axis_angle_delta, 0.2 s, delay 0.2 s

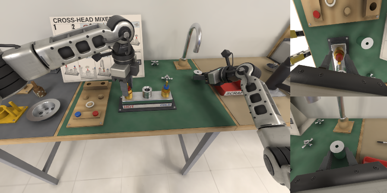R 644 -285 34, 72 42 -55, 51 -86 0, 39. L 489 59 86, 1 0 -100, 96 -28 0, 38. Base. Head -1 44. Camera 122 -1 398, 72 -1 -69, -2 -100 0

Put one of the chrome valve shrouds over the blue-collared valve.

right position: 0.0 0.0 0.0; gripper: 3.0
left position: 0.0 0.0 0.0; gripper: 1.9
